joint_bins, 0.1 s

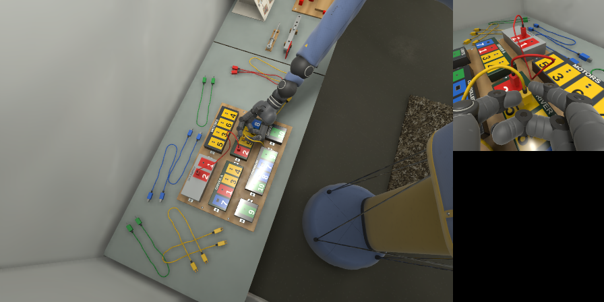R joints 55 69 -103 110 6 -9 162, 699 -300 925, 62 53 -58, 58 -80 -12, 0, tips 0 -21 165, 15 8 175, -15 -26 118. Torso joints 939. Base. Camera 703 134 2005, 6 -32 -95, -100 -4 -5

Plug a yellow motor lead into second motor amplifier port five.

128 128 128 128 127 127 129 0 128 128 128 128 128 128 128 128 128 128 128 128 128
